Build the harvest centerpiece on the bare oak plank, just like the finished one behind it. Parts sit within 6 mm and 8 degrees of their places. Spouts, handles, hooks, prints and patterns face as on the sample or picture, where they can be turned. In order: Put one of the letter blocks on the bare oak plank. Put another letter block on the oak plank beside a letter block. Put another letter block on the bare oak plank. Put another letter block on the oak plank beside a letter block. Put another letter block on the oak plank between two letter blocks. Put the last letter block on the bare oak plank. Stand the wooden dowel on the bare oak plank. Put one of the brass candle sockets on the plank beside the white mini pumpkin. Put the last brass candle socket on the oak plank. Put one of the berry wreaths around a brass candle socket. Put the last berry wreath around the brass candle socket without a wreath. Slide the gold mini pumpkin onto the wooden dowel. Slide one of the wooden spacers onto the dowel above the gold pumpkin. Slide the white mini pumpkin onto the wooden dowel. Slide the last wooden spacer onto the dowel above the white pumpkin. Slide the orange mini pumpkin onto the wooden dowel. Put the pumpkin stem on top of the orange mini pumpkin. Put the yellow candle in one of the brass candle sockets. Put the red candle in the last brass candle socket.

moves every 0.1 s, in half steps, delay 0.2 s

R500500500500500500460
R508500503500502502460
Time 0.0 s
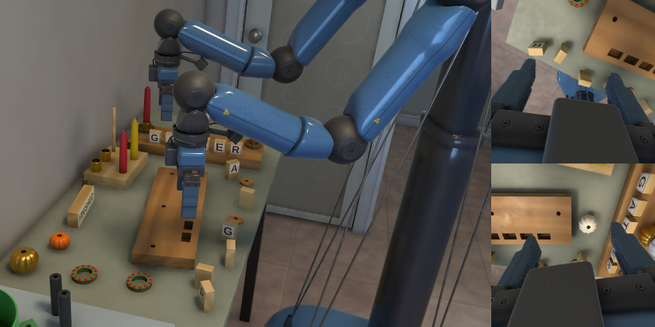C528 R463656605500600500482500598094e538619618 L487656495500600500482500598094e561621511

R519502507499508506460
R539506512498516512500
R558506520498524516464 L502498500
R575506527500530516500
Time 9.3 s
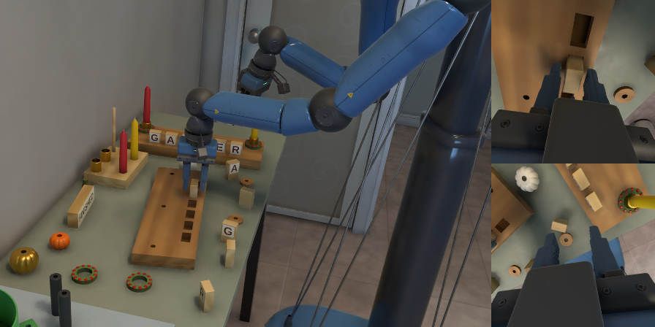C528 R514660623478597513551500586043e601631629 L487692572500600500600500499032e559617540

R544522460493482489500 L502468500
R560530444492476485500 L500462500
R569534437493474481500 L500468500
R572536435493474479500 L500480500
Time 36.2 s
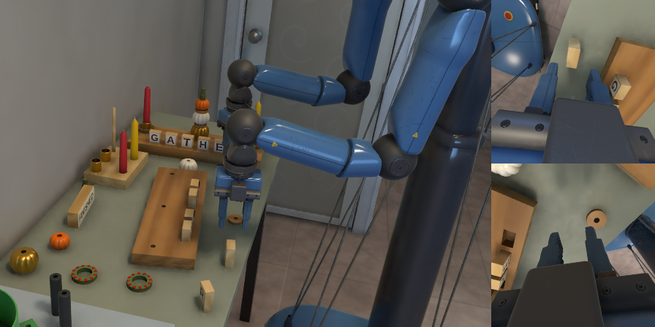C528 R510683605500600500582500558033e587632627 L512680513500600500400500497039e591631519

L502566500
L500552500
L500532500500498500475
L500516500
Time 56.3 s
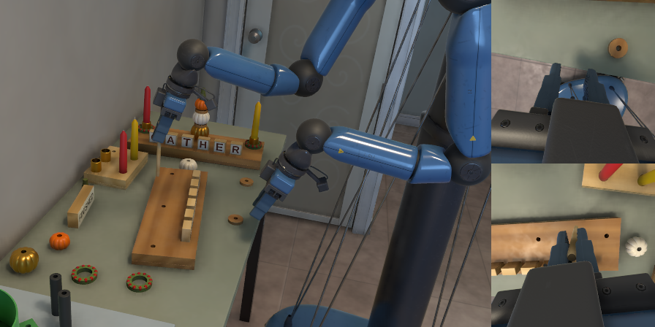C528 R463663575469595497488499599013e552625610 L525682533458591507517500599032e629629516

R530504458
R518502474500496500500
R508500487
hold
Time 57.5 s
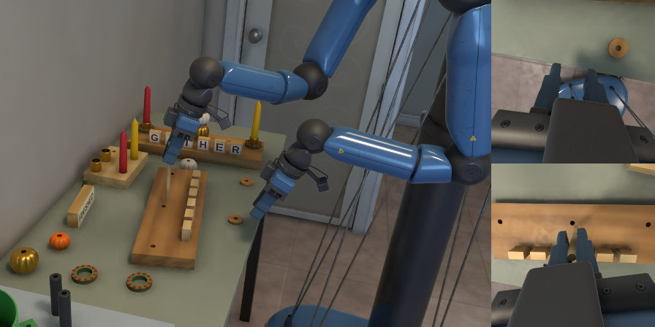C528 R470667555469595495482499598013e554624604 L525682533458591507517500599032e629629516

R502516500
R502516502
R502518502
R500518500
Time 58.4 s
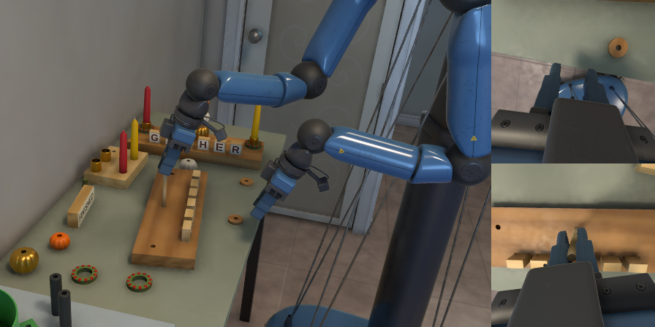C528 R469672554468594494482500598013e552623603 L525682533458591507517500599032e629629516

R502526502
R502528502
R502528502
R502524502
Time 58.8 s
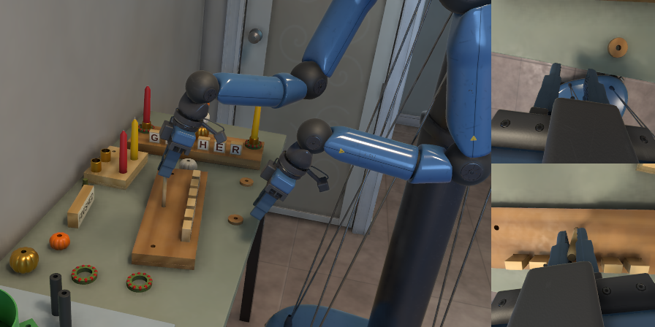C528 R469674554468594494482500598013e552623603 L525682533458591507517500599032e629629516

R503524505
hold
hold
R503512505
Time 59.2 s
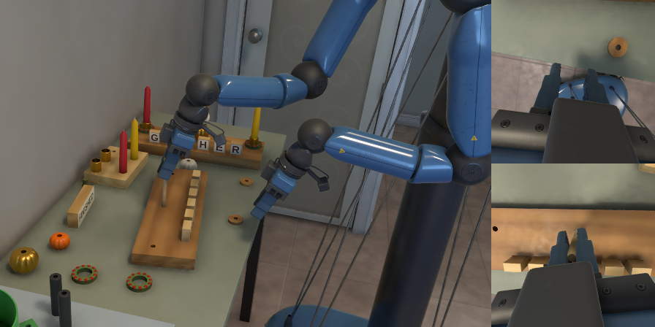C528 R468675553467594494482500598013e552623603 L526682533458590507517500599032e629629516

R503502505501500496515
R502500502
hold
hold
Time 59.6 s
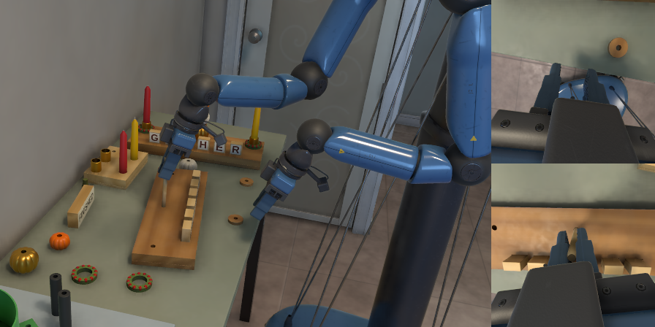C528 R469675554468594494482500598013e553624603 L525682533458591507517500599032e629629516

hold
hold
hold
hold
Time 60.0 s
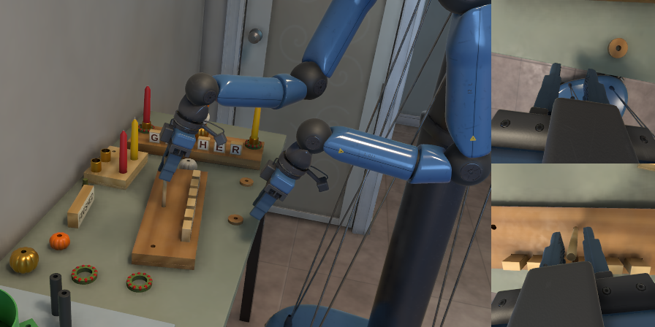C528 R469675554468595494482500598028e553624603 L525682533458591507517500599032e629629516

R504488501 L500486500
R510470501 L500466500
R518450503 L502438500
R522434505 L502418500
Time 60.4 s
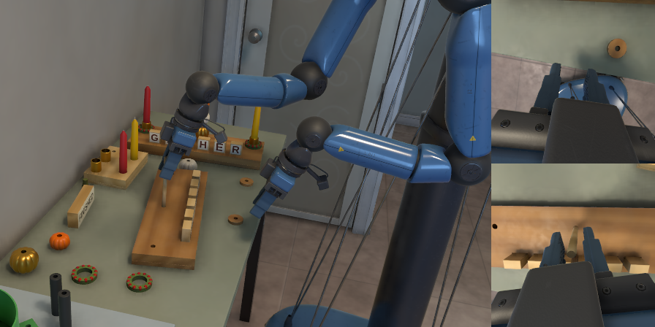C528 R469673554468595494482500598028e553624604 L525680533458591507517500599032e629629516

R514436504 L500418500
R504446501 L498428500
R488450496 L498450502
R477452495 L500472500
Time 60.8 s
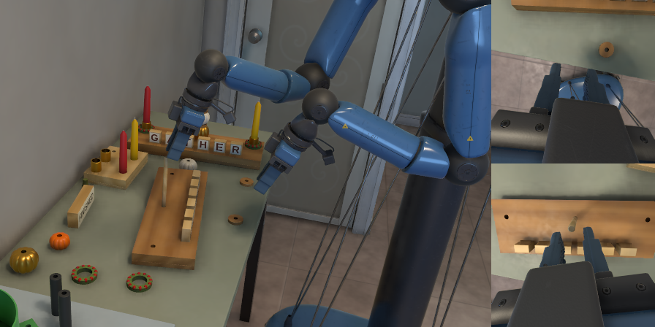C528 R473660555468595494482500598028e555624604 L525663533458590507517500599032e627629516

R480464497 L500488500
R488478498
R494488499
hold
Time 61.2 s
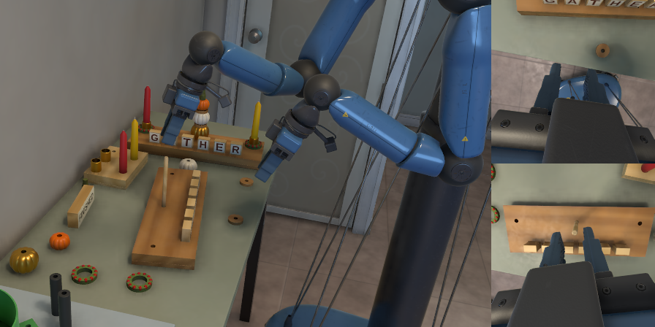C528 R469651554468595494482500598028e550622601 L525657533458591508517500599032e624630517

hold
hold
hold
B504501495
L500498500 B510502486
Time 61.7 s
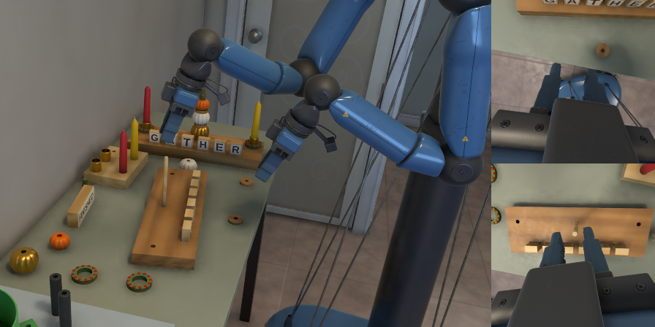C528 R469650554468595494482500598028e549621601 L525657533458591507517500599032e624630517

B517504476
B523505468
B528507462
B532507456
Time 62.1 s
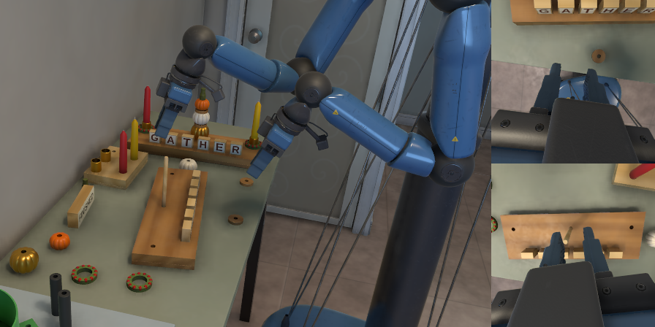C528 R464650560468595496487500599028e546621602 L519657536458590510522500598032e618630515

B534507452
B534507451
B533507452
B532507455
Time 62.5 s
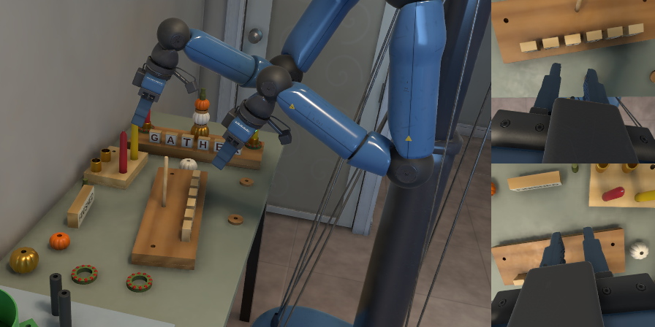C528 R448650575468595500501500600028e537621605 L499657544461591515536500593032e597630510

B529506460
R502500500 B524505466
B518504474
B512503483
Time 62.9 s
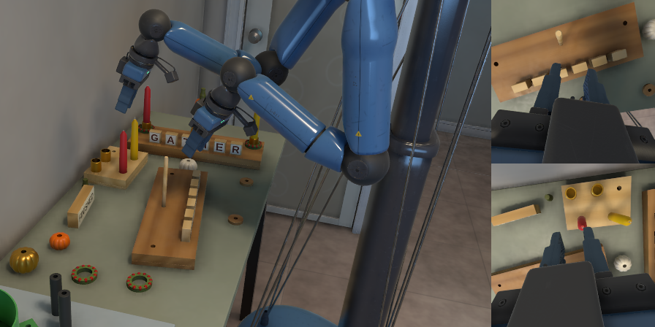C528 R436650593468595504514500599028e528621611 L483657555463591520548500588032e574630508

B505502492
hold
hold
hold
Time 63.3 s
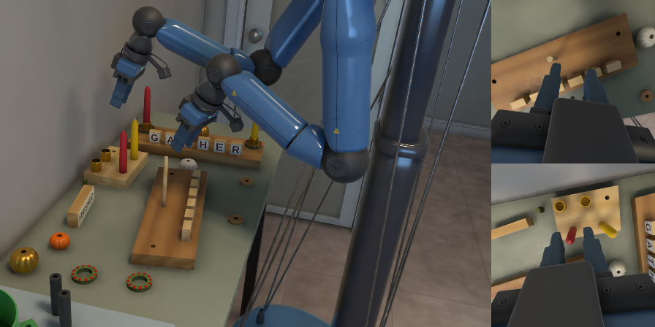C528 R433651599469595506519500598028e525621613 L478657559464591522552500586032e564630508

hold
hold
hold
L500500500
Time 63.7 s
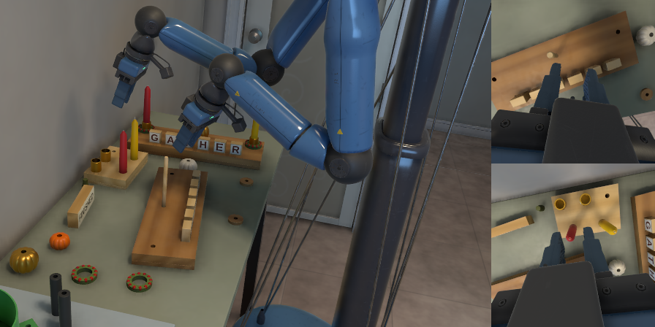C528 R434650599468595506519500598028e525621613 L479657559464591522552500586032e565630508

hold
hold
R497510508500496500519
R488526516500490500500
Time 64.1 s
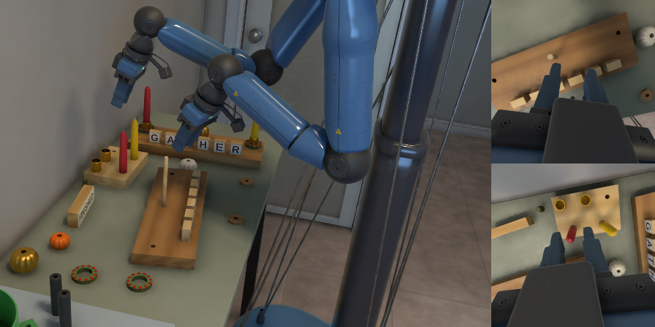C528 R433650599468595506519500598028e525621613 L478657559464591522552500586032e565630508

R480548527500484500500
R474566539500478500500
R474578541500472500500
R479580535500470500500
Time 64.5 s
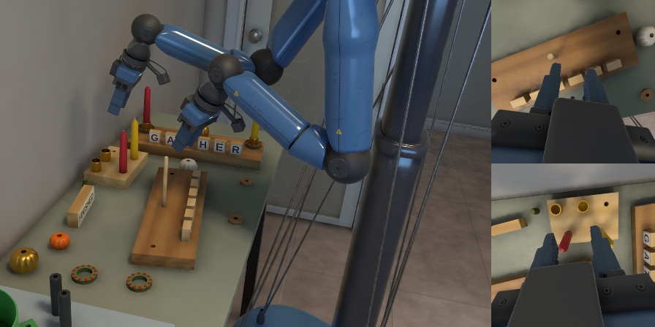C528 R430658603468595503509500600047e525621615 L478657559464591522552500586032e565630508

R491572523500472500500
R499558508500476500500
R502540498500484500500
R503522496500492500500
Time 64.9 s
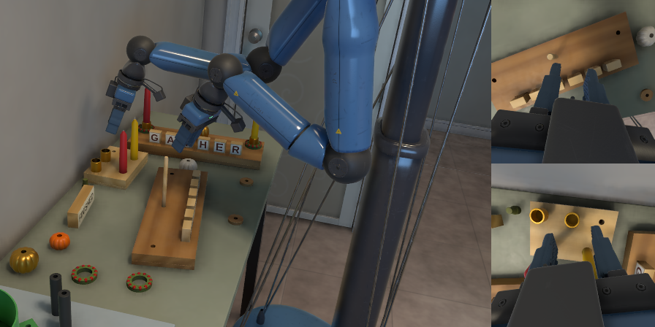C528 R427675610469595496488500599047e524621619 L478657559464591522552500586032e565630508

R503510496500496500500
hold
hold
hold
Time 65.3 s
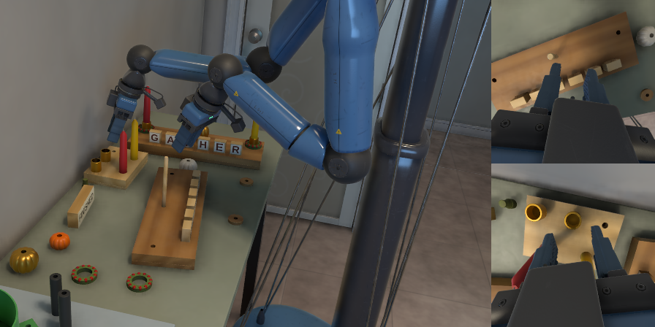C528 R427680609469595494481500598047e524621620 L478657559464591522552500586032e565630508

R496516499
R490534499
R482552497
R478562497
R482548496
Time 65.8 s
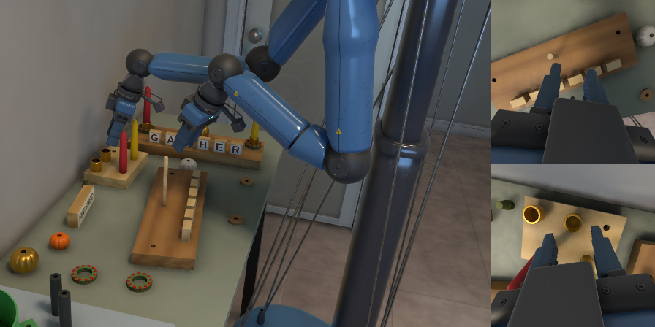C528 R426684609470595494482500598047e523621620 L478657559464591522552500586032e565630508

R490530497500500500471
R496516499
R498506500
hold
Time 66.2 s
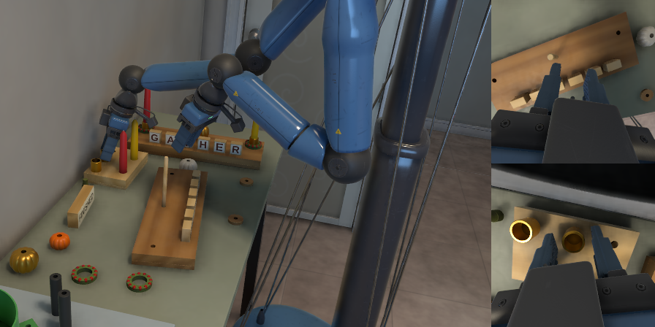C528 R422695608470595494482500598047e517617619 L478657559464591522552500586032e565630508

hold
hold
hold
hold
R502482500
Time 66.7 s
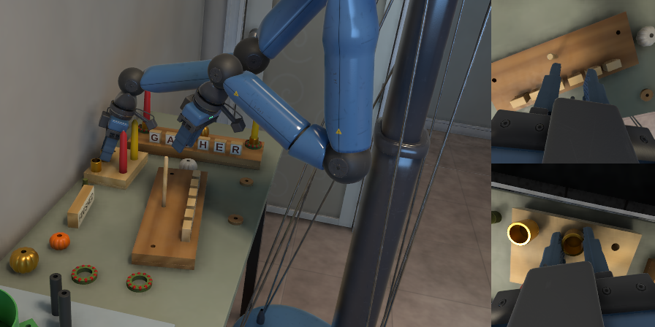C528 R422695608470595494482500598028e516616619 L478657559464591522552500586032e565630508

R502462500
R508434501502498502500
R518410501502494502500
R531402498503492505500
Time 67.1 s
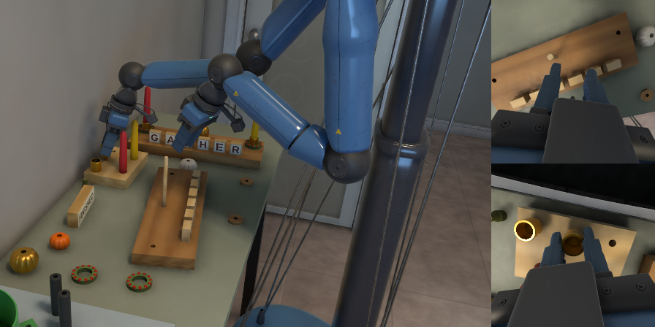C528 R422690608469595494481500598028e517617619 L478657559464591522552500586032e565630508

R539404495503494506500
R546416488503496505500
R551434485501498504500
R561464480
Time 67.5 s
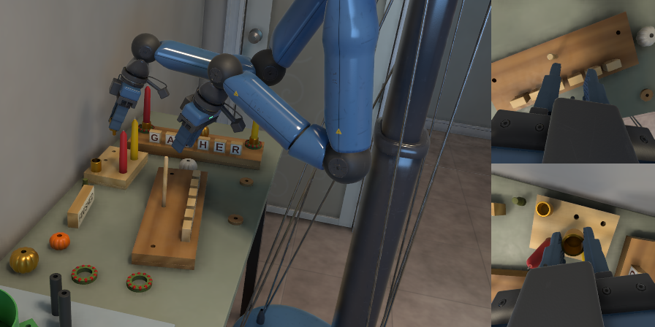C528 R429669608466594495477497597028e527623619 L478657559464591522552500586032e565630508

R572494474500502500500
R581526473498504498500
R586550476499504496500
R584562479499504496500
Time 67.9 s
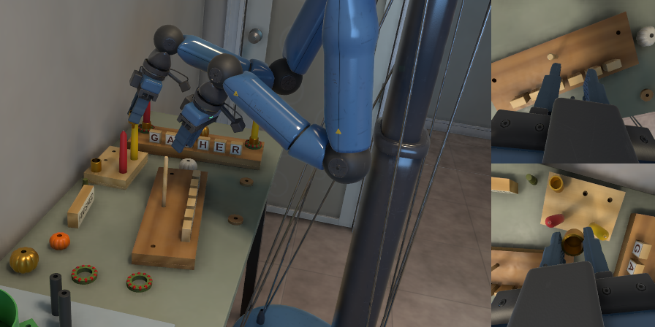C528 R444663603464593495478496597028e539628619 L478657559464591522552500586032e565630508

R577566481496504497500
R569560483496502497500
R559550486498502498500
R540534489
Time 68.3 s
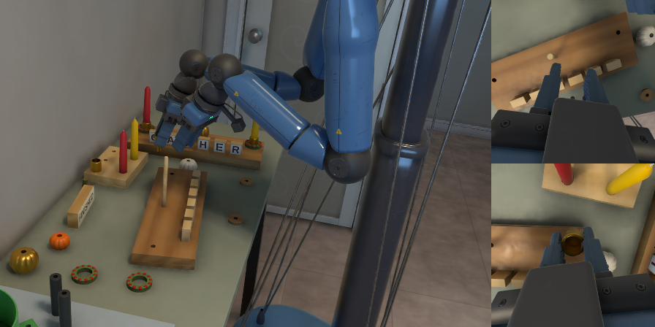C528 R462677598467594495481499598028e556632621 L478657559464591522552500586032e565630508

R525522493
R510510497498500498500
hold
R500498500500500500500
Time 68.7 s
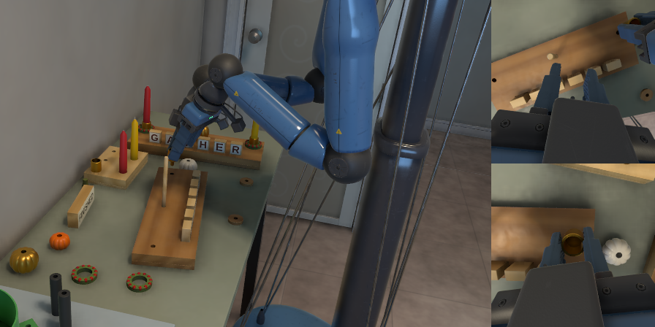C528 R470684596467594494481499598028e565632623 L478657559464591522552500586032e565630508

hold
R500500500
R500510500
R500520500
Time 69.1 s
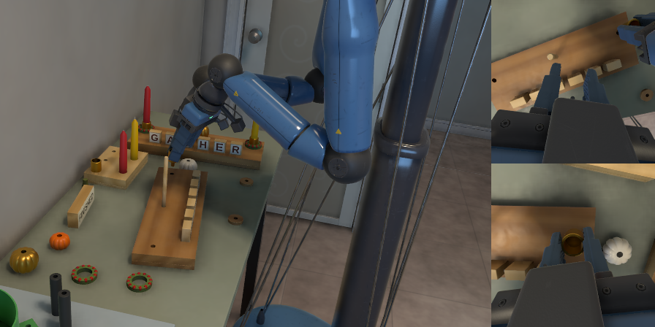C528 R470684596468594494481500598028e565632623 L478657559464591522552500586032e565630508

R498524500
R500522500
R500516500
R502516500
